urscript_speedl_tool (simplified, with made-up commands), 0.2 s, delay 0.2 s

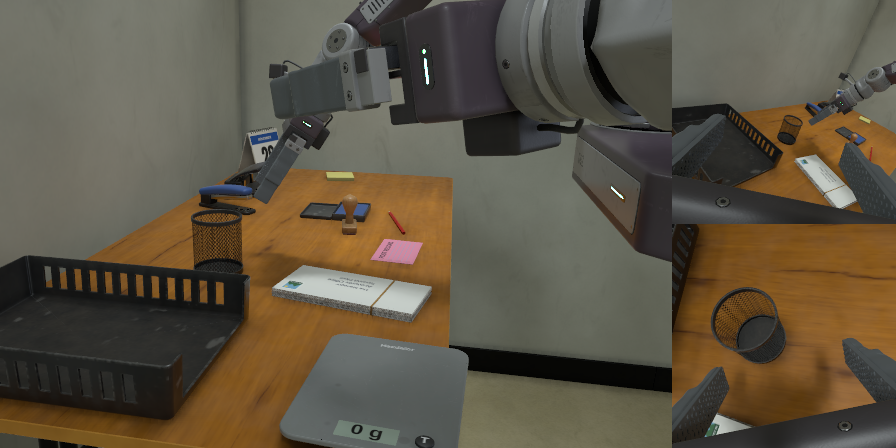R -116 233 1006, -52 85 -6, -11 0 99, 110. L 24 27 407, -49 17 86, 86 -9 51, 110. Camera 372, 1 28 96, 100 -2 0

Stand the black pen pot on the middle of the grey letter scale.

right: speedl(in_tool([0.022, -0.077, 0.089, 0.00, 0.00, 0.00]), a=5)
right: rq_move(0)
left: speedl(in_tool([0.001, 0.002, 0.000, 0.00, 0.00, 0.00]), a=5)
left: rq_move(0)
